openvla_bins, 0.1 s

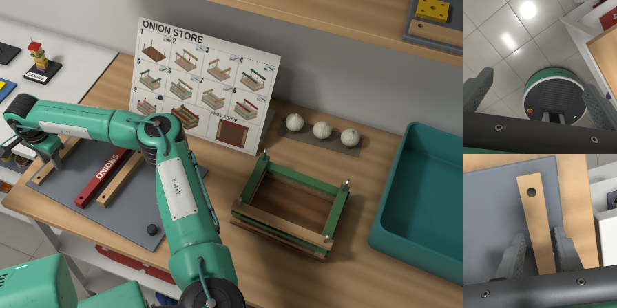R -501 21 1234, -1 58 81, -89 -38 26, 36. L -722 61 980, -2 58 81, 91 -32 25, 110. Base. Camera 1060, 2 -58 -81

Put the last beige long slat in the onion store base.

128 129 130 128 128 128 84 128 128 128 128 128 128 255 128 128 128
